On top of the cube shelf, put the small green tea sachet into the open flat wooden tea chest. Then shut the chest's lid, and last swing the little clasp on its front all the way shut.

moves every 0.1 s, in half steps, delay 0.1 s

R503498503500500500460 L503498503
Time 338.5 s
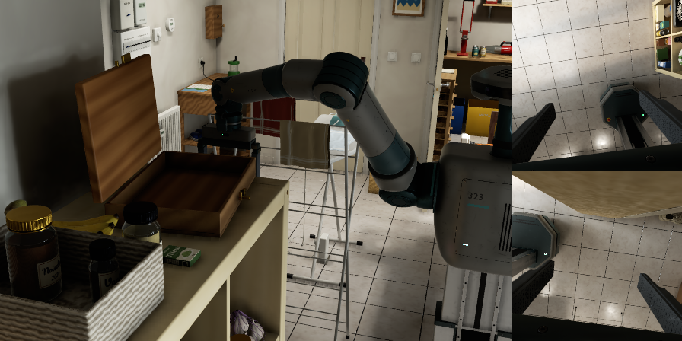C519 R486654641500600500405500532128e547568586 L668618472500600500405500532128e730570528

R504482502499500501460
R508458500496500501461
R511422498493500504500
R516390497490500504500e544458525
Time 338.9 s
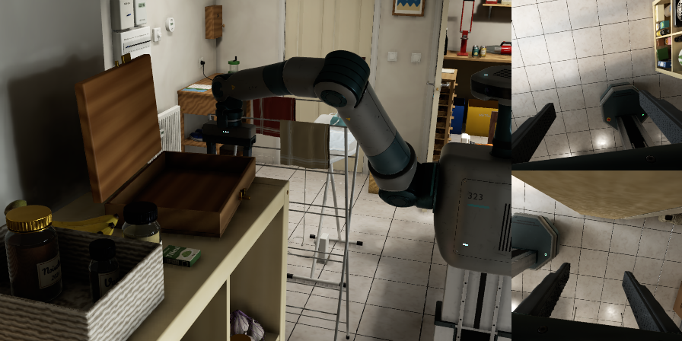C519 R486651641500600499405500532081e548567586 L668618472500600500405500532128e730570528

R520366495487500504500e551450533
R523352496486500505500e553448541
R523346493486500505500e551450543
R522346491486500505500e548454545
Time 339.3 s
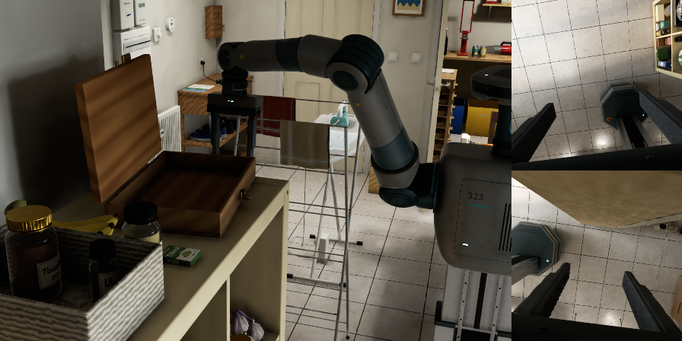C519 R489630639497600492405500532081e555560592 L668618472500600500405500532128e730570528

R518350476483500505500e546460539
R513360454481500506500e541470531
R505382421481500506500e535482509
R498412389481500506500e531496486
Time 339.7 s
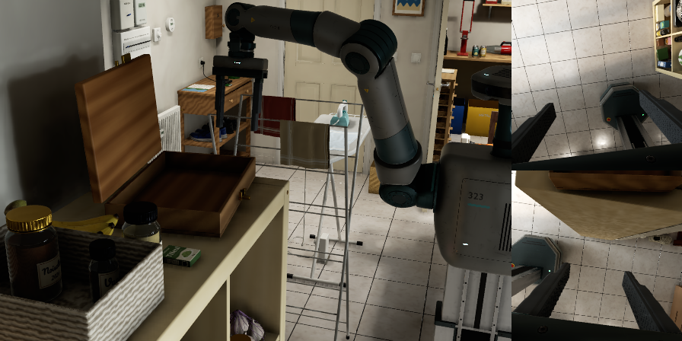C519 R491607634494598484405500532081e563553598 L668618472500600500405500532128e730570528

R489446365481500506500e525508465
R485472350483500505500e520518450
R481490346483500505500e516524443
R478498346483500505500e512528441
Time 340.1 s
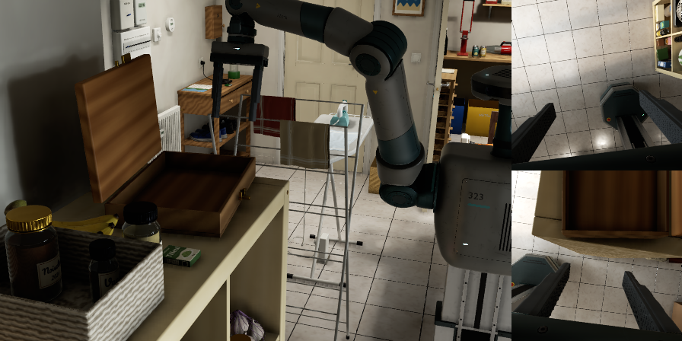C519 R489598613491596475405500532081e568553595 L668618472500600500405500532128e730570528

R478502346483500505500e510530443
R478502349483500505500e509532444
R479502347484500506500e507532445
R478502346484500506500e504534448
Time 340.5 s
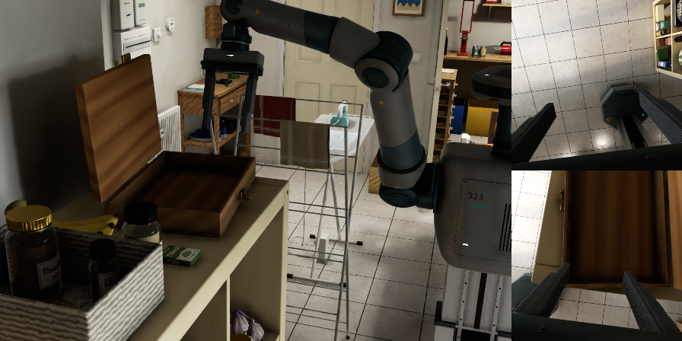C519 R485599592489594468405500532081e569557586 L668618472500600500405500532128e730570528

R476502344484500506500e503534452
R476502344483500505500
R478500346483500505500
R478500346483500505500
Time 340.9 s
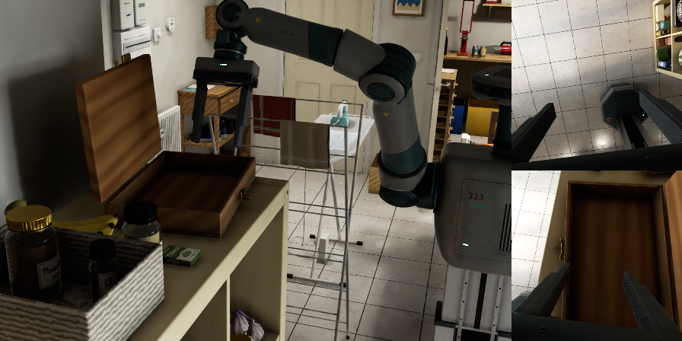C519 R481599564486591460405500532081e570562578 L669618472500600500405500532128e730570528

R476500347484500506500
R476500347483500507500
R476502347483500507500
R478502346483500507500
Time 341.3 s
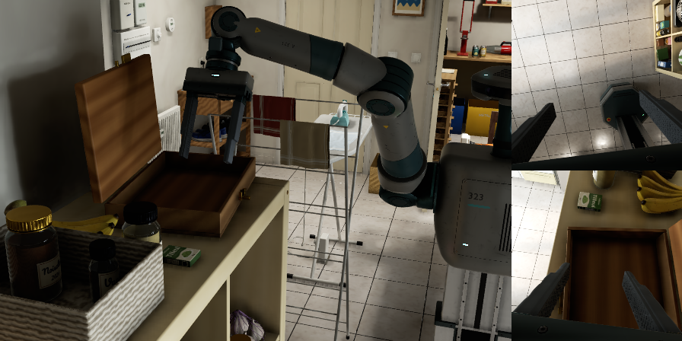C519 R477600542484587454405500532081e568568572 L668618472500600500405500532128e730570528

R479510347483500505500
R479520347483500505500
R480532354481500506500
R481546364483500507500
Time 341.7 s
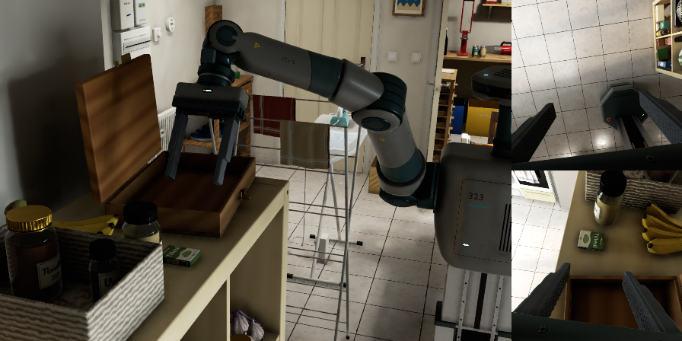C519 R473602514482582446405500532081e565575567 L668618472500600500405500532128e730570528

R485548387484500506500
R489544413488500505500
R493530444
R497516473
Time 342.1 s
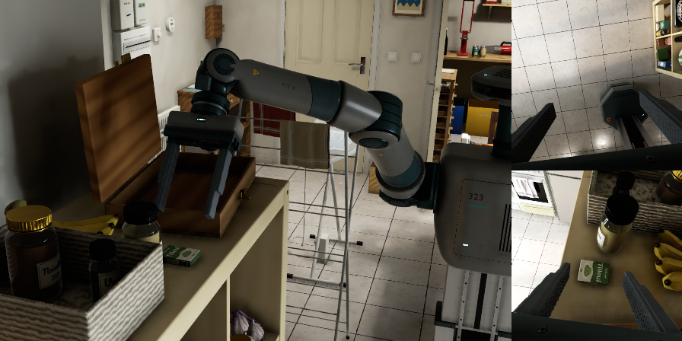C519 R471609496480578440405500532081e562582561 L668618471500600500405500532128e730570528

hold
hold
hold
hold
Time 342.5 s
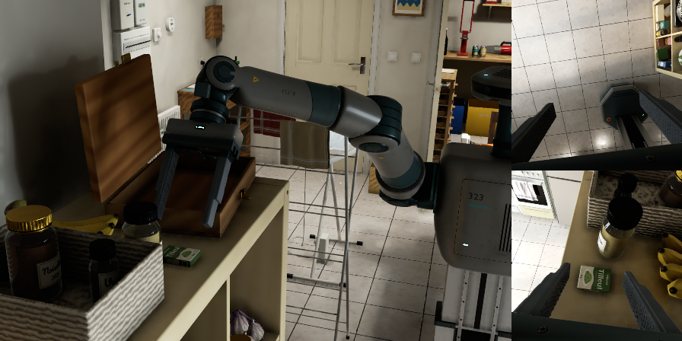C519 R470611494479577439405500532081e562584560 L669618472500600500405500532128e730570528

L501500501
hold
hold
R502496506
R504496507
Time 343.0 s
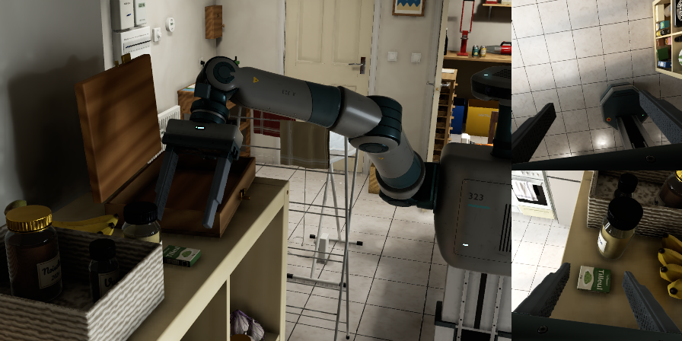C519 R470611494479577439405500532081e562584560 L668618472500600500405500532128e730570528

hold
hold
hold
R501500501
R499514496
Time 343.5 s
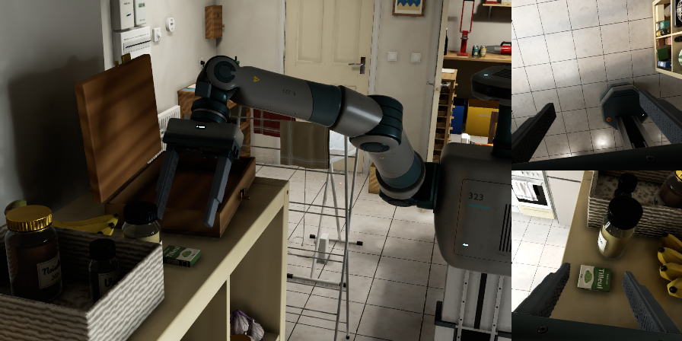C519 R471611494479577439405500532081e562584560 L669618472500600500405500532128e730570528

R495528488497500500500e493514493
R493544483
R493552480
R495552483
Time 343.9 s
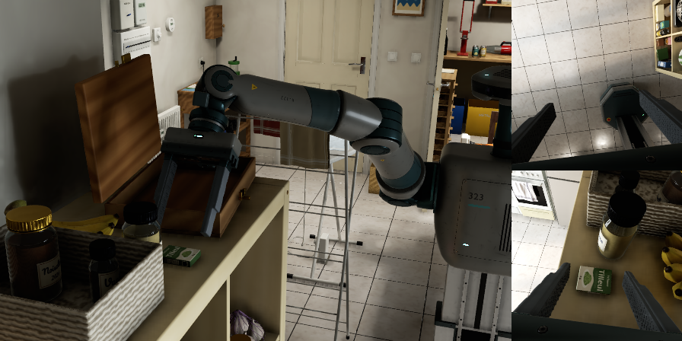C519 R470614492479576439405500532081e562585559 L669618472500600500405500532128e730570528

R496546490
R500534497
R501524501
R503512503
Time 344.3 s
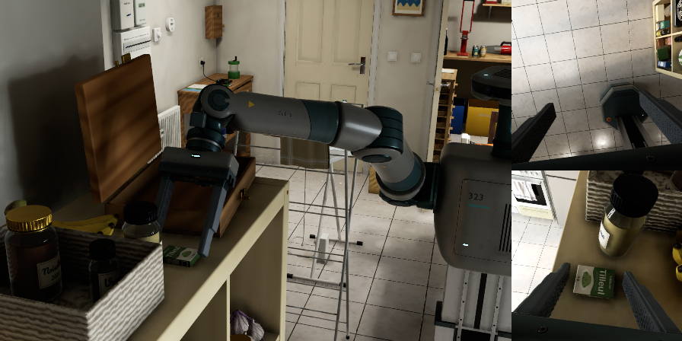C519 R469623490479576439405500532081e563589557 L668618471500600500405500532128e730570528

hold
hold
hold
R503498503500500500477
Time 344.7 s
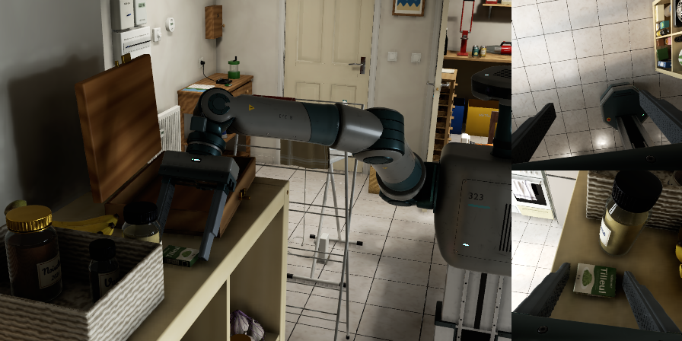C519 R469624490479576438405500532081e563589556 L669618472500600500405500532128e730570528

hold
hold
hold
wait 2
R500474506500508500500
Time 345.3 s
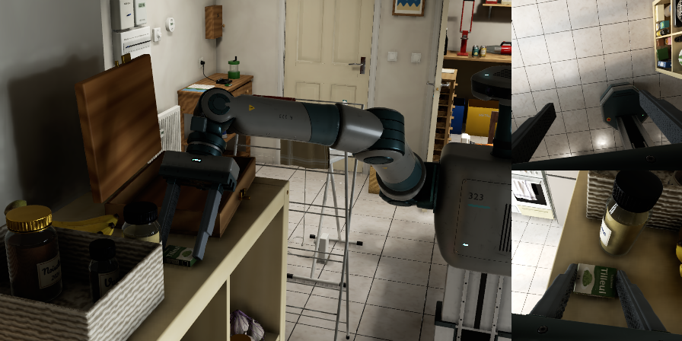C519 R469624490479576439405500532060e563589556 L669618472500600500405500532128e730570528

R498450510500518500500
R495424521500530500500
R495414537500538500500
R492422560500544500500
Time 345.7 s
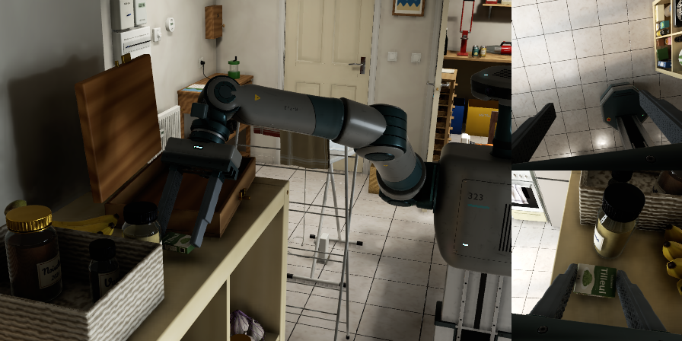C519 R468617491473576441409500542060e564588557 L668618472500600500405500532128e730570528

R492440585500546500500
R490464608500548500500
R488484628500550500500
R488496640500550500500
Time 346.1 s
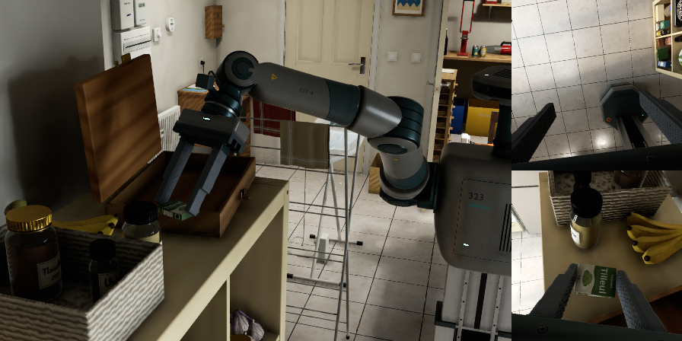C519 R467608502461576448420500560060e571584557 L669618472500600500405500532128e730570528

R487502645501548499500
R489504644501548499500
R489504638503546500500
R492504614503538500500e520506493
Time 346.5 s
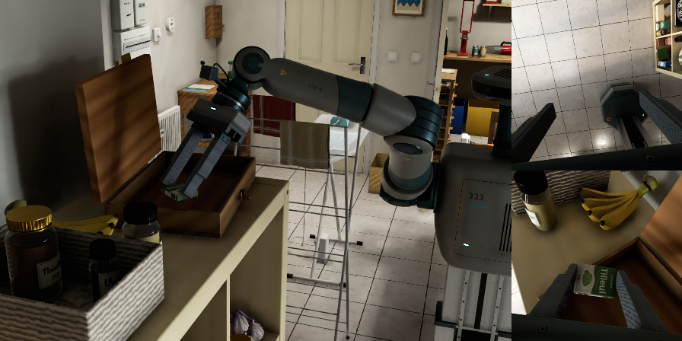C519 R465608526448576462442501581060e580583555 L669618472500600500405500532128e730570528

R493502589503530500500
R497502556
hold
hold
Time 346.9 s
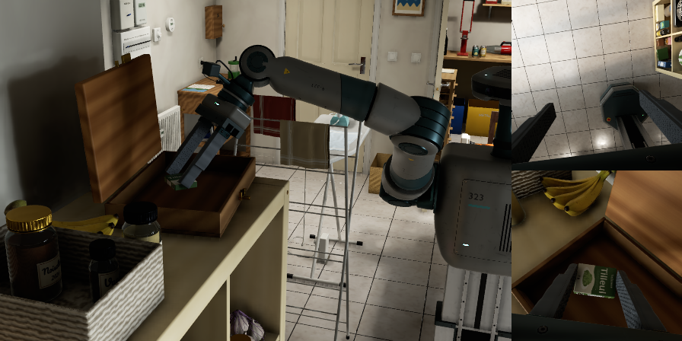C519 R464608539442576471455500589060e583584554 L669618472500600500405500532128e730570528

hold
hold
hold
R503514503
R503532503
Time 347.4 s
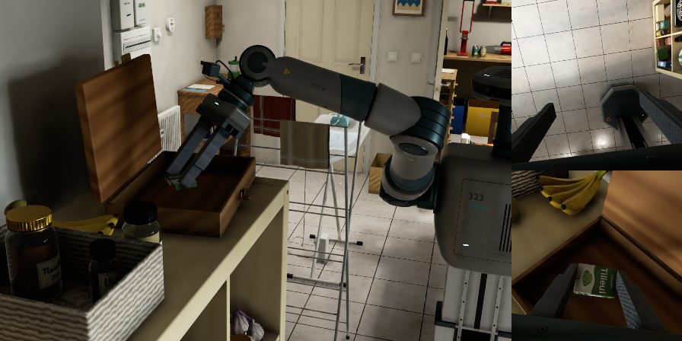C519 R463609540442577472455500590060e583584554 L669618472500600500405500532128e730570528

R501550501
R500558503
R500556503499502499500
R501548504
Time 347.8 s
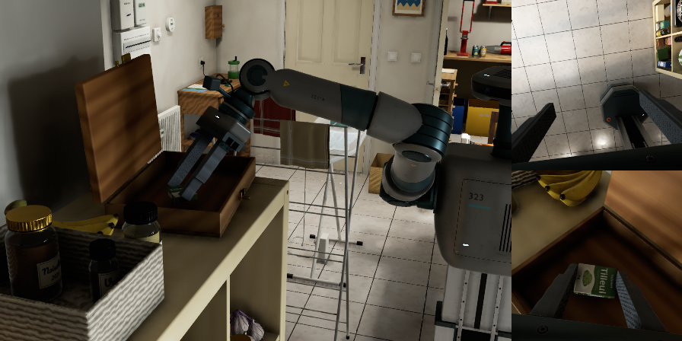C519 R464615540442577471455500589060e584586552 L669618472500600500405500532128e730570528

R501534504
R501522504500500500500
hold
R500504503500500500515
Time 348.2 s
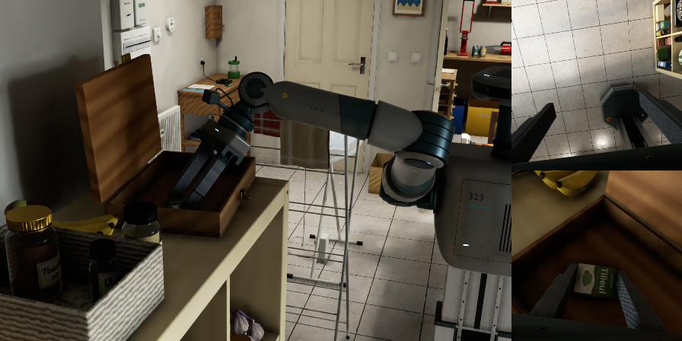C519 R464622540442577472456500590060e585589550 L669618472500600500405500532128e730570528

hold
hold
hold
hold
R503498503
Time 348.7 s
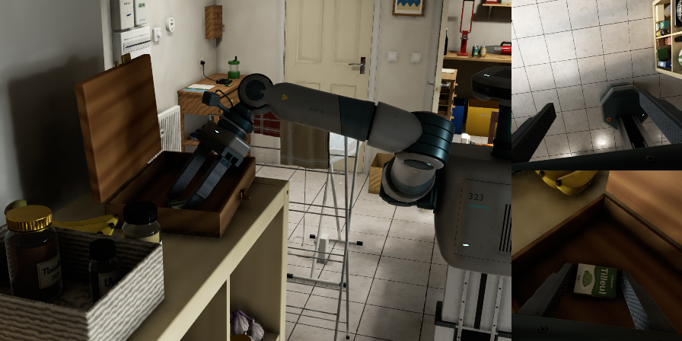C519 R463623540443577472456500590075e584590550 L669618472500600500405500532128e730570528

hold
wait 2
R498472504500504506500
R495444510498512513486
R490406522496520522500
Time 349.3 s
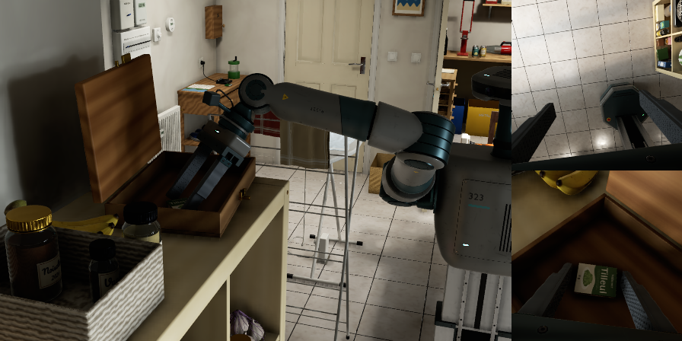C519 R464622540442577472456500590075e585590550 L669618472500600500405500532128e730570528

R484380539497526530500
R478366560495530534500e518496500
R471364579495534537500e511496501
R469366592495534537500
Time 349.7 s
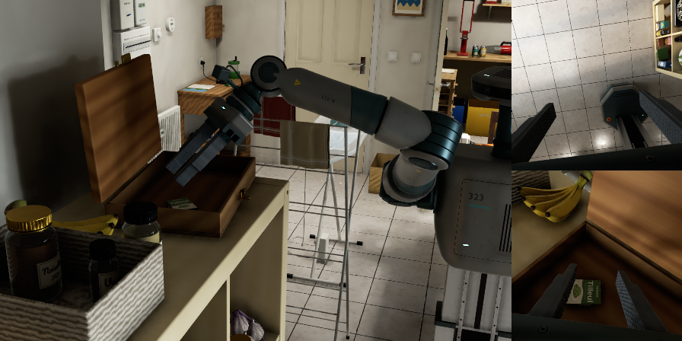C519 R461606544429567479468496595061e588589550 L669618471500600500405500532128e730570528

R466366597495534537500
R466366600495534537500
R466368600495534537500
R465372596496534538500
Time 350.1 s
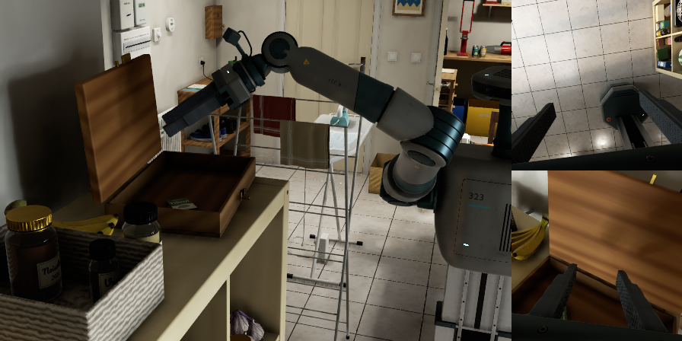C519 R456584559415551492487495599061e588588551 L669618472500600500405500532128e730570528

R462376590496534538500
R454382581495532537500e448512501
R448392571495530534500e436510506
R446412554496524528500
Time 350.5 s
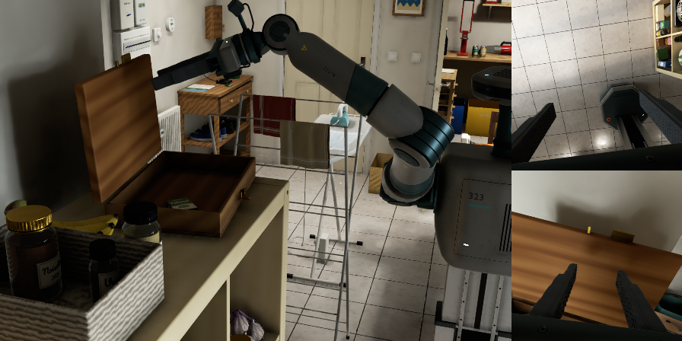C519 R450565573406534507506496600061e582588551 L669618472500600500405500532128e730570528

R451436538497518521500
R466462522
R484480512500506508500
hold
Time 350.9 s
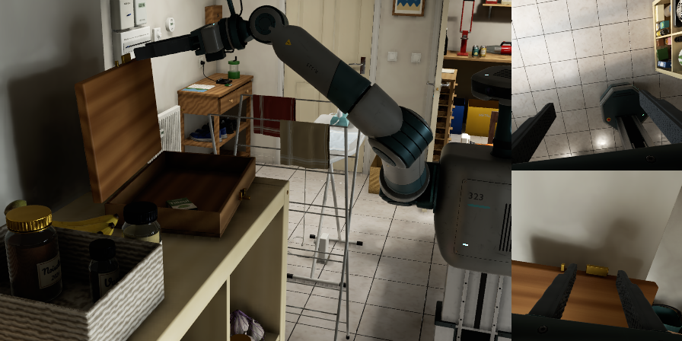C519 R442553579404522518518500598061e573589553 L668618472500600500405500532128e730570528

hold
hold
hold
R485504508
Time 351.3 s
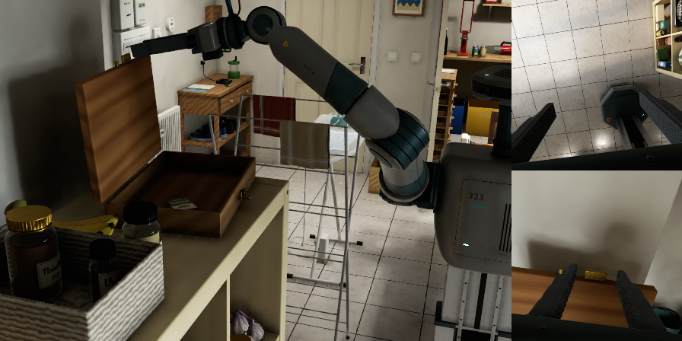C519 R442552580404520519519500598061e572590553 L669618472500600500405500532128e730570528

R470510511499500499500
R461514513
R460512512
R468508510
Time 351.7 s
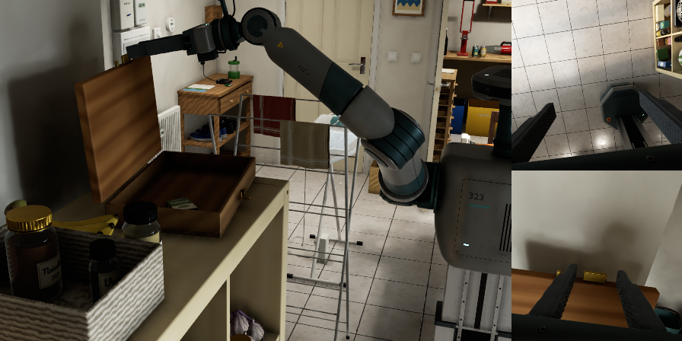C519 R438553581404521519519500598061e569590553 L669618472500600500405500532128e730570528

R478504509500500500500
hold
hold
hold
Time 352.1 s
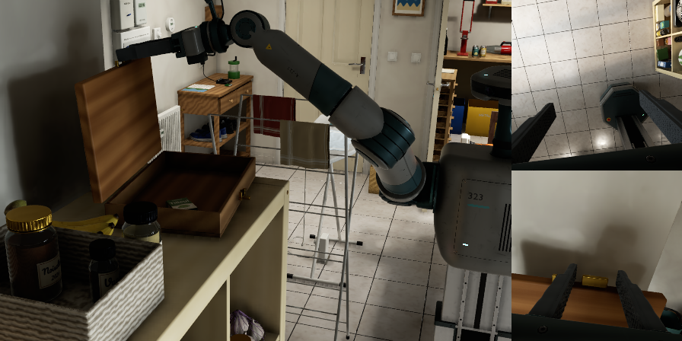C519 R434555581404521519519500598061e565590555 L668618472500600500405500532128e730570528

R501498504500500500475
hold
R501500504
hold
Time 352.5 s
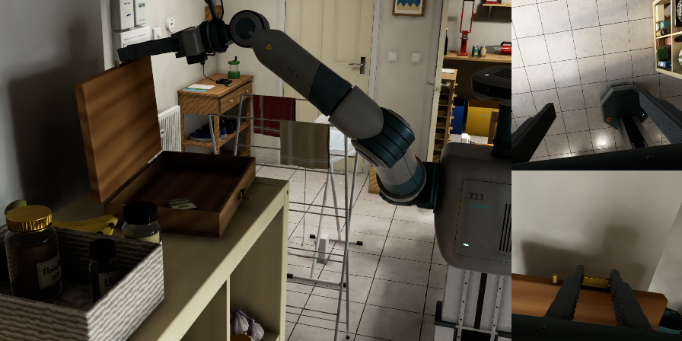C519 R433555581404521519519500598040e565590555 L669618472500600500405500532128e730570528

R501500504500500500494
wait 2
R517498501
R536498498
R563498492
R586500488
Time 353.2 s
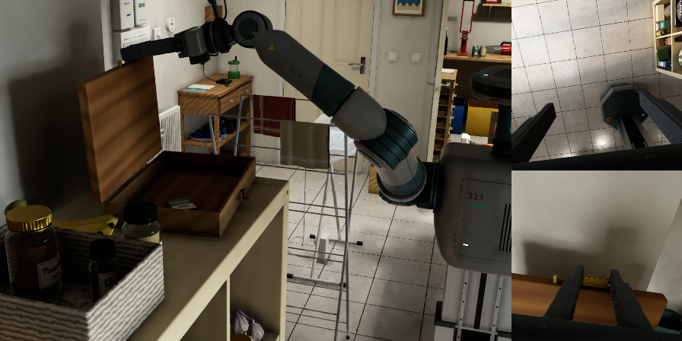C519 R436554581404520519519500598040e567590554 L668618472500600500405500532128e730570528

R609508484
R620516481
R627530480499500496500e582564451
R630542481e561592445
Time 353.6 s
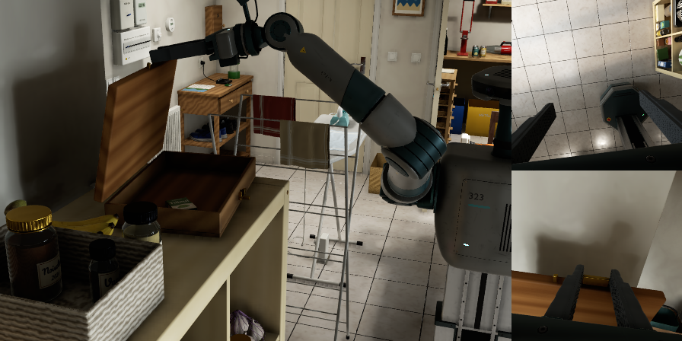C519 R453555577404520519519500598040e579593549 L669618471500600500405500532128e730570528

R626554482e543618443
R621566483e531634445
R614578484e518646451
R607588485499500496500e504654459
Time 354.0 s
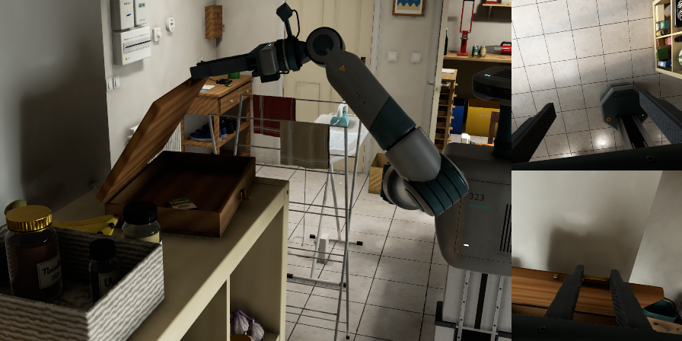C519 R473564574404521519519500598040e589609540 L669618471500600500405500532128e730570528

R598598487e490662468
R589606488e479664479
R577614490e465668491 Le492502494
R564616491e452668503
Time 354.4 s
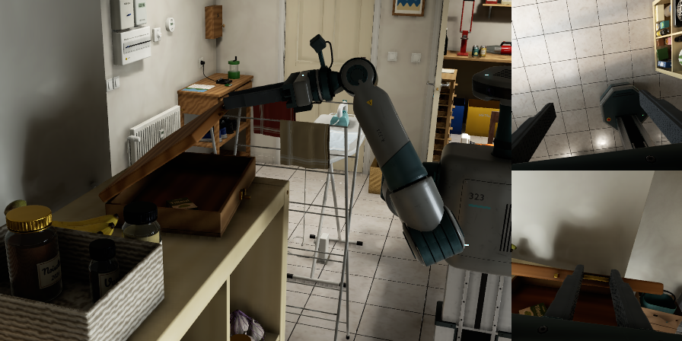C519 R489579571404522519519500598040e589633534 L669618471500600500405500532128e730570528

R551614492e457654512
R539606495e481632514
R527594497499500496500e501606513
R518580500e495590515
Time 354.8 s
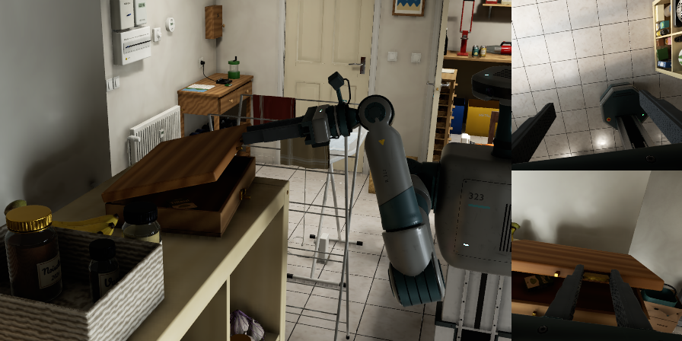C519 R497597569404523518519500598040e583657535 L669618472500600500405500532128e730570528

R511562501e485574516
R507546502e479560516
R504530502e484542512
R501520501
